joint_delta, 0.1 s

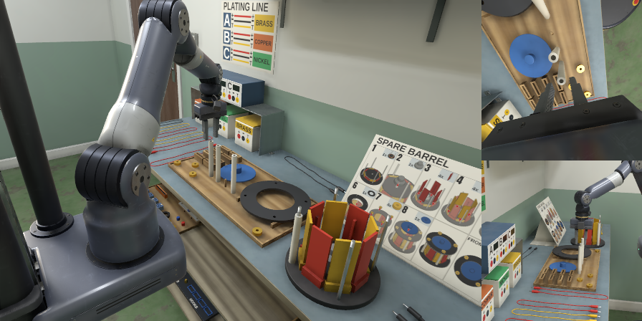R joints -37 47 67 0 65 127, 494 327 183, 0 1 -100, -100 0 0, 32. Torso joints 569. Base. Camera -73 -557 605, 56 70 -45, 79 -61 4

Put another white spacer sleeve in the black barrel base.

R500508502500490499500 B500500500
